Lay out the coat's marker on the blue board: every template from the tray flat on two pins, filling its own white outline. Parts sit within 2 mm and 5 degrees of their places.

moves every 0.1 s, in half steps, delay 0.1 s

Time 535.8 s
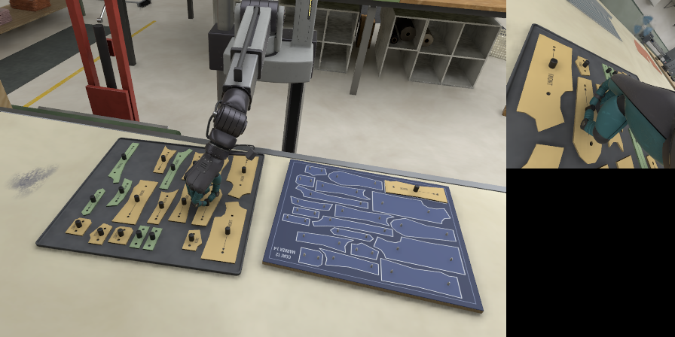C539 R477663421500600500436500423000t518535604i519559604m507533579r492530572l483531562e494611470

R512460501500496500500m500499496r500499496l500500498
R527462508500490500500
R543468513500482498500m500500497r500500497
R564478517502472498500
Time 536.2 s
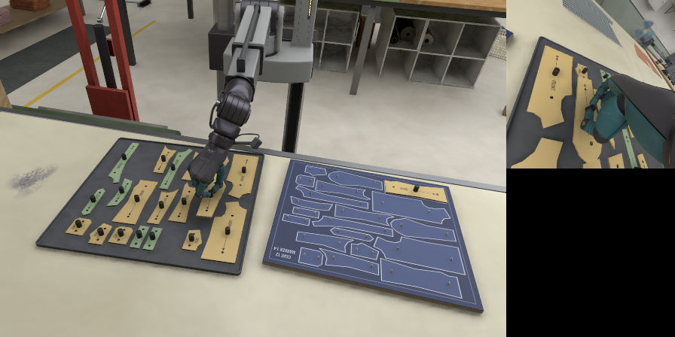C539 R481655422500600500440500420000t518535604i519558604m507532575r492529568l483531560e496604471

R580482520502466500500
R592490523500464500500
R598496525500462498500t499502498r500500497l501500500
R600500526502458498500
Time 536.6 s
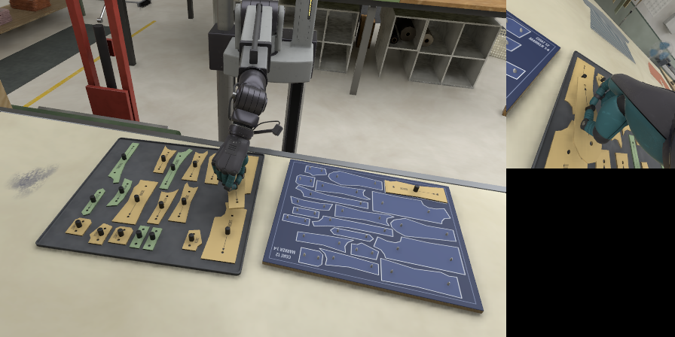C539 R498652427500600500461500408000t518535604i519558604m507532573r492529567l483531559e504601478

R598500527502458498500
R600502526500460498500
R600502524500460498500
R602500524502458498500
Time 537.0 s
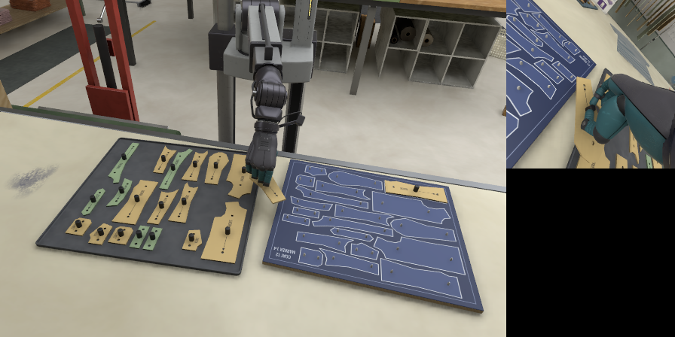C539 R519652432500600500489500401000t518536604i519558604m507532573r492529566l483531558e515601484

R600500526502458498500
R600500526502458498500
R602500526502458498500
R602500526502458498500
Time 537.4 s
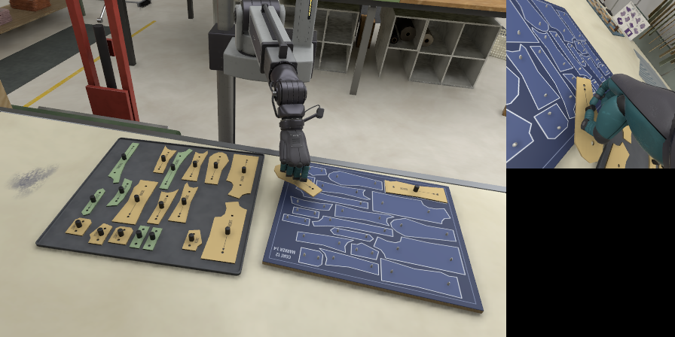C539 R540652438499600501519501402000t518536604i519558604m507532573r492529566l483531558e526601488

R600500526502460498500
R600500526502460498500
R600500524500460498500
R594500523500460498500
